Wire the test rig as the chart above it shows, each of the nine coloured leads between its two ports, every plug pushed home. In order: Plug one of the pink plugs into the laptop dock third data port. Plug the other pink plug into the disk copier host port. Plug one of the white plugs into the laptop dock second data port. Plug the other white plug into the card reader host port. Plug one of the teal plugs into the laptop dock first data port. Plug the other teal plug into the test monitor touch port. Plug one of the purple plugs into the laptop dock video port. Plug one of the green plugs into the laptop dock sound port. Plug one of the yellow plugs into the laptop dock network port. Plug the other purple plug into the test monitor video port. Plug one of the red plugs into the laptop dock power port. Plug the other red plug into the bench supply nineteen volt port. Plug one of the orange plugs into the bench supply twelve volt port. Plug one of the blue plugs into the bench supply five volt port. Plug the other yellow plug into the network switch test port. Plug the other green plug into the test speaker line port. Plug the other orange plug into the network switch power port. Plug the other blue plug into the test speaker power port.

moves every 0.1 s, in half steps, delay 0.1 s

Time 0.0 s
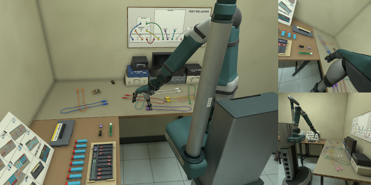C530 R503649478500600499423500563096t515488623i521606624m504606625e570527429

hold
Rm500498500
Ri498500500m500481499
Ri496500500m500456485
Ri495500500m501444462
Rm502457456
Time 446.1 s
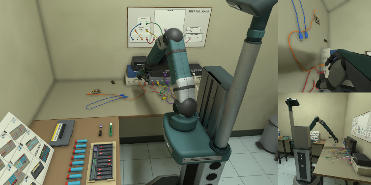C530 R510670589530590533423503564018t517524607i517570608m507543574e539562496

hold
hold
hold
R477500496490514515500t500496500i500503500
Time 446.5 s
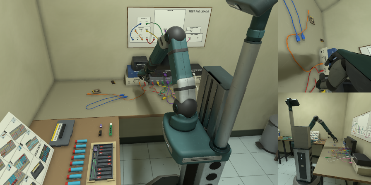C530 R511669586527591533427497568018t517524607i517570608m507543574e541559492

R450504488478532531500t498488505i498514508
R418514481467544543500t498485512i499516513
R398526477465546546500t498487512
R389548474472530534500t498493508i500506506
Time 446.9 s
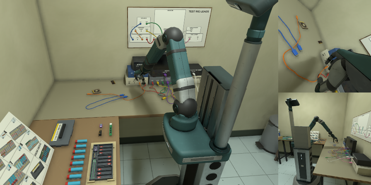C530 R499671583510599513445495583037t516512615i515585618m507543574e538560493

R395564474484508518500
R412564478493494507500
R437550484500492503500t501499501
R464528489501494501500
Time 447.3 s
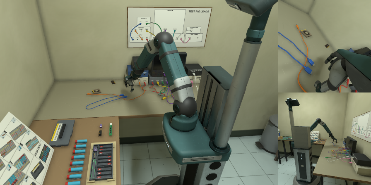C530 R479683578499600501451498587043t514508620i515588622m507543574e528567499

hold
hold
hold
hold
hold
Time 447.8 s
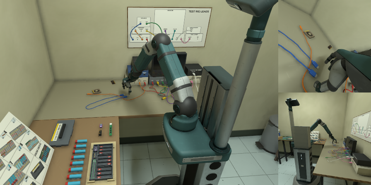C530 R476685577499600502449498586044t515507621i515588622m507543574e525570501

R495510482491496495500
R488522462482494490500
R486534456479494487500
R489538464482494490500
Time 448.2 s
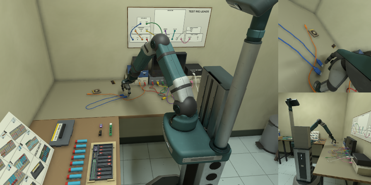C530 R475688572503600495447506585044t515507621i515588622m507543574e524570501

R494538479490496494500
R495532493
R496520502
R494506510
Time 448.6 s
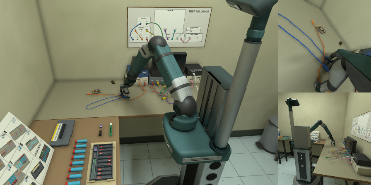C530 R474695569508599488446514583044t515507621i515588622m507543574e521574503

R487500521
R482500529
R480496535
R483488531
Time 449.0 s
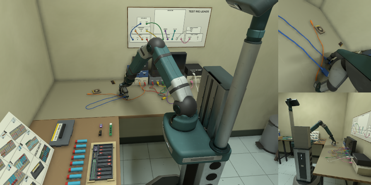C530 R471696573508599488446514583044t515507621i515587622m507543574e520576505

R492472515
R503458497501502501500t500502498i500496494
R515458495507502507500t501510490i501488486
R527470503515504510500t501512486i501489487
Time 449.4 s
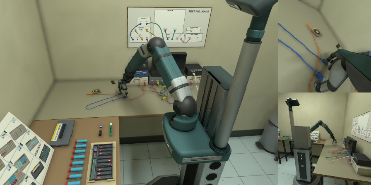C530 R470689575507599489446513583041t515508620i515584619m507543574e520576504

R533478508519506512500i501490492
R530478508518506510500t501507494i501492498
R520486504510504506500t501505498i501494499
Ri501495500
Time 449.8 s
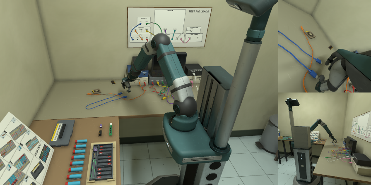C530 R476685577499600501449498586022t517520607i517571608m507543574e525570501

R501500501i500497500
Rt500501500
Rt500503500
Rt500504500
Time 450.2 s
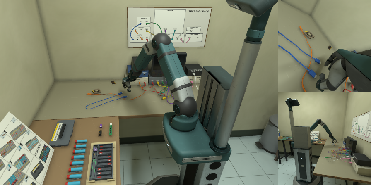C530 R476684577499600502449498586017t517523606i517567608m507543574e526569500

R499504499t500501499i501497499
R493524496501498501500i500498500
R488546492t500503499i500496499m500500498
R484562491500496500500t500500501i499500500m499500500
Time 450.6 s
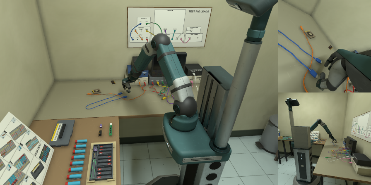C530 R475687577498600502449497586014t517525606i518565607m507543574e525570501

R484568491500496500500t501501501i500502500
R488558492t500500501m500500501
R496540496
R499520499
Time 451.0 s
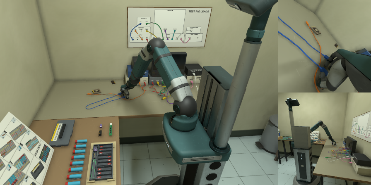C530 R473700575499600502447497585013t517527607i518566608m506543574e520577506

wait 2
R500500500
Rt501505500i501495500
hold
R500498500i500495500
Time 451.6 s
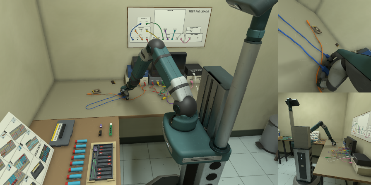C530 R473701575498600502447497585012t517528606i518566608m506543574e520578507

Ri500495500
Ri500495500
Rt500498500i500499500
Rt500499499i500499499m500500499
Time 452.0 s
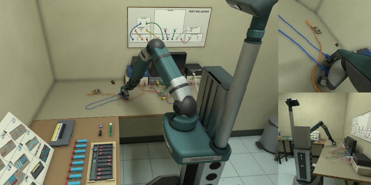C530 R473701575498600502447497585005t518532607i518560608m507543574e520578507

Rt500501498i501498498m500500497
hold
Rt500504499i500497499m500500497
Rt500503500m500500497
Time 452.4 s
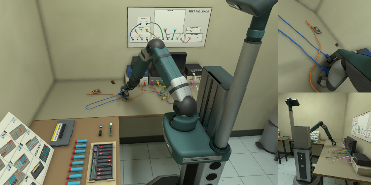C530 R473701575498600502447497585005t518531605i519559607m507543572e520578507

Rm500500497
Ri500496499m500500497
R501500501501498499500t500503499i501496499m500500497
R504500504507488493500m500500497
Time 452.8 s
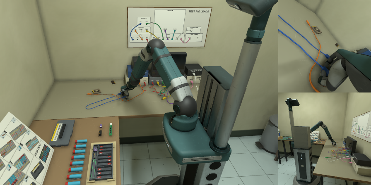C530 R473701575498600502447497585004t518532606i518560608m507543568e520578507

R507500507510478485500
R512500508517468481500
R515500510523462475500m500501499
R516500512527458473500
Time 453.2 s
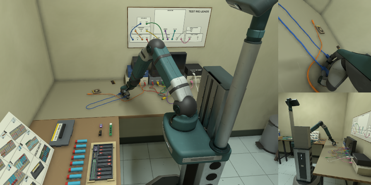C530 R474701577507599510436497577004t518532606i519559608m507543565e520578507

R516500512531460474500
R518502513534462477500
R521502513537464476500
R521502513538466478500
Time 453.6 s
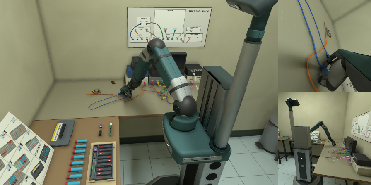C530 R478700580518592534416496554004t518533606i519559608m507544565e520578507

R519504512543468479500
R518504510546472482500
R515504508547474483500
R507504504543480487500
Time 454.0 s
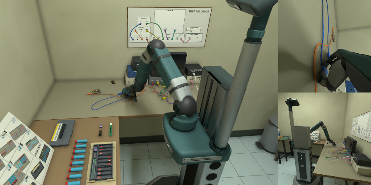C530 R482700583519575564405497532004t518533606i519560608m507544565e520580509

R503504500535486491500
R500502500520492496500
R500502500
hold
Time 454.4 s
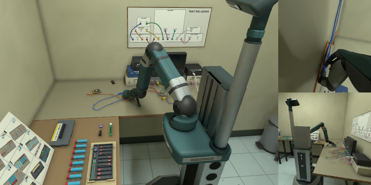C530 R483699584516556581402497521004t517533606i519560608m507544565e519584511

R500502500500500500500t501501499
Rt501502499i500495497
hold
Rt501505498i501492496m500500501
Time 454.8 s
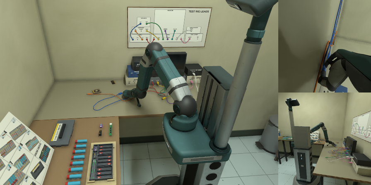C530 R483699584516556582402497521004t518533606i518560608m507544565e519584512

Rt502511495i503487493
R500492500t503515492i504483490m500500499
R500474500i503483489
R489454501500498500500t502517491i502483489
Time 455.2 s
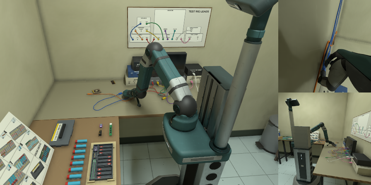C530 R483699584516556581402498521004t518533606i520559608m507544565e519584511

R467446501497496500500m500501499
R443448501494494500500m500501499
R422458501493492502500
R406466500490490502500
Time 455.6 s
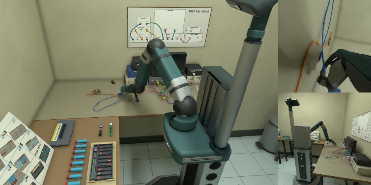C530 R477689585514557581402498518005t519533607i519559608m507545563e520577506

R401468500490490502500
R408470499492490501500
R423476496493492502500
R445484496
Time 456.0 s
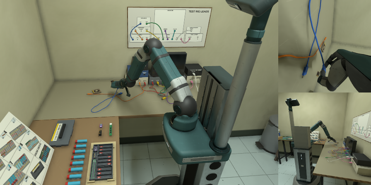C530 R458683585508562578401498512005t519533607i519559608m507545563e515577502

R470492498497498500500
hold
R499498499500500500500
hold
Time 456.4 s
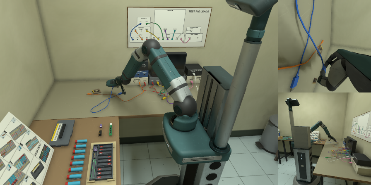C530 R451681585506564576400498509005t519533607i519559608m507545563e513577501

hold
hold
B494500500
B482500500
B467500500
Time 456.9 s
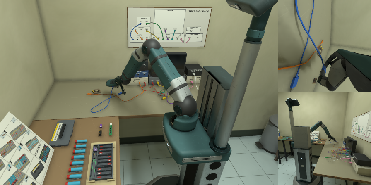C530 R451681585506564576400498509005t519533607i519559608m507545563e514577501

B454500500
B444500500
B438500500
B436500500
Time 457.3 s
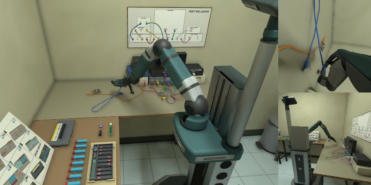C530 R468681587506564576400498509005t519533607i519559608m507545563e531577503

B437500500
R499500499 B441500500
B450500500
B462500500
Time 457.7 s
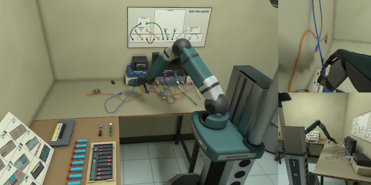C530 R494680589505564576400497509005t519533607i519559608m507545563e556577505

B476500500
hold
hold
hold
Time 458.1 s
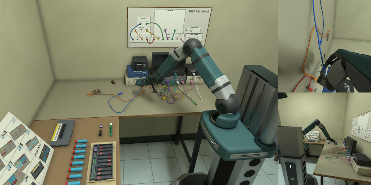C530 R505680591505564576400497509005t519533607i519559608m507545563e568577506

hold
hold
hold
hold
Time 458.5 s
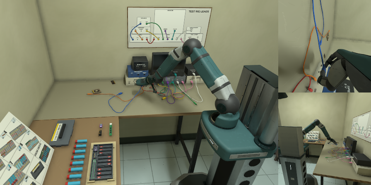C530 R505680591505564576400497509005t519533607i519559608m507545563e567577506

R475498513497498497500
R448498526494496495500
R423500542490496494500
R412504551490496494500
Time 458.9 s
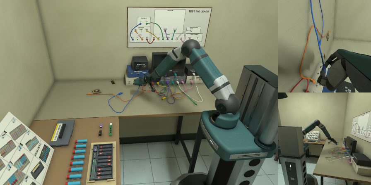C530 R500680593506566575400500508005t519533607i519559608m507545563e565579507

R422510562491498495500
R439520566496500496500
R461524562497502497500
R476524554500502500500
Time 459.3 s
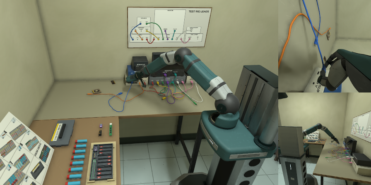C530 R485683605508570571400504507005t519533607i519559608m507545563e558593514

R488514532501502501500
hold
R500500500
R501500499
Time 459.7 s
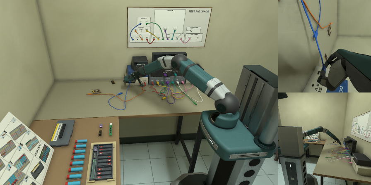C530 R482686613509570571400505508005t519533607i519559608m507545563e556603517

hold
R497502503
R493512507
R491524510
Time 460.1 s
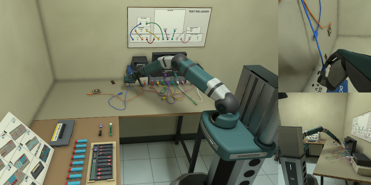C530 R482686613509570571400505508005t519533607i519559608m507545563e556603517

R491530513499502501500
R489528512
R489528512
R491524510
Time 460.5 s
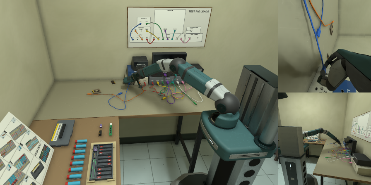C530 R480691615509571570400504509005t519533607i519559608m507545563e555610519

R495512506
hold
hold
hold
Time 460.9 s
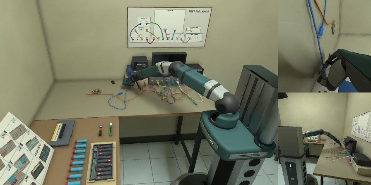C530 R479694617509571570400504509005t519533607i519559608m507545563e554614520

R499502504
R499502507
R501502508
R498498509
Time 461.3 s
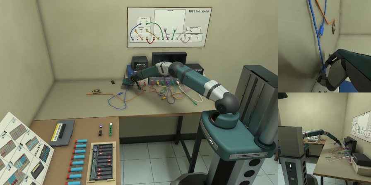C530 R478695618509571570400504509005t519533607i519559608m507545563e554616520

R499498507
R499500507
R498500509500500500500
R498500509
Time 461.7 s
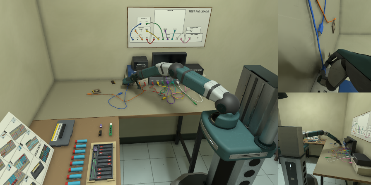C530 R478695619509570570401504509005t519533607i519559608m507545563e554617521

hold
hold
hold
R499498504504498501500t499514493i503486492
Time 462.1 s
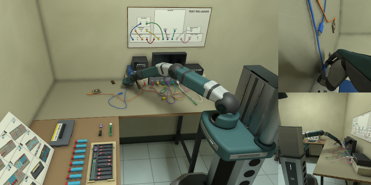C530 R478695619510570570401504509005t520532607i519559608m507545563e554618521

R502498504511496502500t498512494i502488494
R503498505517494502500t498510495i502489495
R506496505521492503500t498509495i502490495
R506498505523492501500t498508496i502491495
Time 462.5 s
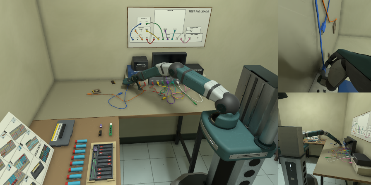C530 R479694620507564576400503506005t519533607i518559608m507545563e554616521

R506498508523492499500i502491496
R506498508521492497500t498507497
R505498507515494498500t498506497i501492496
R503500505508498499500
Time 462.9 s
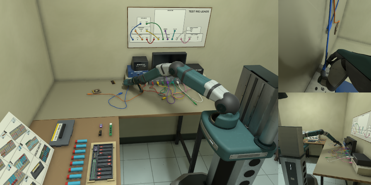C530 R479694620503552585400503501005t518533606i519559608m507545563e555615521

Ri501492496
Rt499505498
hold
Rt499506498i501491496
Rt500510495i502487493
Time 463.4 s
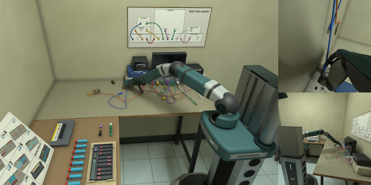C530 R479694621502550586400503501005t518533606i519560608m507545563e555615521

Rt500511495
R502498510
R502498513
hold
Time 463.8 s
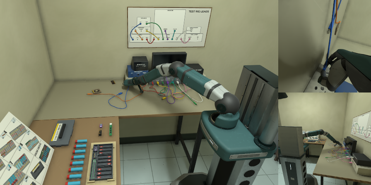C530 R479694621502550586400503501005t518533606i518560608m507545563e555615521

hold
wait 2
R502500507
hold
R502502504
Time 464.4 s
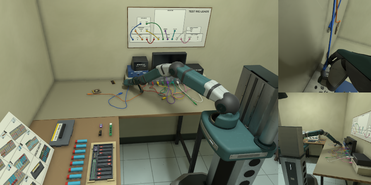C530 R479693621502550587400503501004t518533606i518560608m507545563e555616521

R500502503t500509496i502489495
R500500500493502502500t500503499i501496499
R500500500486506501500t500499500i500501500
R500498503480508501500t500497500i499503499
